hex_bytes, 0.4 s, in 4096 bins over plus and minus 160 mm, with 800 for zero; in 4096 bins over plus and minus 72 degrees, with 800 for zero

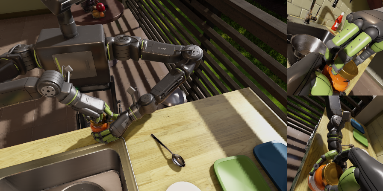R -177 582 434, -1 100 0, 100 1 2, 52, tips 15 13 124, 24 80 125, 6 80 125, -10 43 56, -22 42 51. L -187 640 435, -92 37 16, 17 0 99, 59, tips 15 -9 124, 20 -82 126, 4 -84 125, -12 -86 121, -28 -81 109. Camera 706, 0 73 69, 100 1 0

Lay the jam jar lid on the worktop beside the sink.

8298796F58017FF8859B08008008008008008008008008008008008008008008007F38067DD8078027FD8C1800800800800800800800800800800800800800800800
